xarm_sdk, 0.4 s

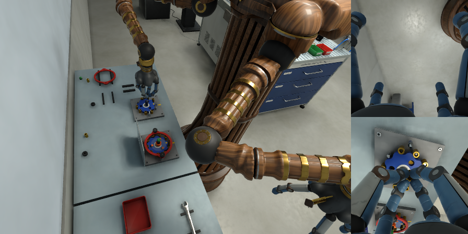R 424 -185 952, 1 0 -100, -73 68 0, 9, tips 0 -14 178, 15 -1 178, 1 15 179, -14 0 178. L 211 687 1111, 0 0 -100, 50 -87 0, 195, tips 0 110 179, 110 0 179, 0 -110 179, -110 0 179. Base. Camera 744 600 1763, -37 -53 -77, -87 48 9
right.set_servo_cartesian([423.9, -185.2, 952.0, -179.7, 0.1, -133.1])
right.set_gripper_position(40)
right.move_thumb(0.0, -14.1, 178.2)
right.move_index(14.7, -0.6, 178.2)
right.move_middle(0.7, 14.7, 178.5)
right.move_ring(-14.3, 0.4, 177.9)
left.set_servo_cartesian([211.4, 686.8, 1110.7, -179.9, -0.1, 29.8])
left.set_gripper_position(850)
left.move_thumb(0.0, 109.7, 178.8)
left.move_index(109.8, 0.0, 178.8)
left.move_middle(0.0, -109.8, 178.8)
left.move_ring(-109.8, 0.0, 178.8)
base.move(0.0, 0.0, 0.0)

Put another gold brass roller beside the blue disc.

right.set_servo_cartesian([380.2, -153.0, 923.2, -180.1, 0.0, -133.0])
right.set_gripper_position(0)
right.move_thumb(0.0, -1.6, 171.1)
right.move_index(-3.2, 1.9, 167.3)
right.move_middle(-0.9, -4.2, 167.5)
right.move_ring(2.0, -1.3, 168.4)
left.set_servo_cartesian([211.5, 687.2, 1110.4, -180.0, -0.1, 29.8])
base.move(0.1, 0.1, 0.0)
